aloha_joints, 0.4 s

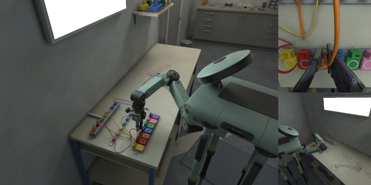R joints 39 108 -70 130 -63 93 77, 508 177 918, -1 1 -100, 31 -95 -2, 10. Torso joints 585. Base. Camera -64 833 1810, 53 -62 -57, -76 -65 -1
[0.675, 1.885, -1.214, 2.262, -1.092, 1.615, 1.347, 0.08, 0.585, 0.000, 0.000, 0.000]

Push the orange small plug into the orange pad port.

[0.726, 1.784, -1.180, 2.233, -0.993, 1.595, 1.289, 0.00, 0.585, 0.000, 0.000, 0.000]
